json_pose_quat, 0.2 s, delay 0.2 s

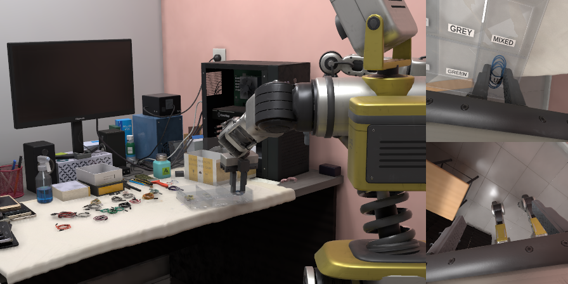R 398 68 240, 0 0 -100, 0 -100 0, 110. L 625 326 36, 12 6 -99, 44 -90 0, 22. Camera -1157 265 544, 98 8 -19, 7 -100 -2
{"right": {"position": [0.398, 0.068, 0.240], "rotation": [0.000, -1.000, 0.001, 0.000], "gripper": 0.110}, "left": {"position": [0.625, 0.326, 0.036], "rotation": [0.015, -0.972, -0.223, -0.067], "gripper": 0.022}}

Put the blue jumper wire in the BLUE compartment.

{"left": {"position": [0.625, 0.325, 0.020], "rotation": [0.014, -0.972, -0.223, -0.068], "gripper": 0.032}}
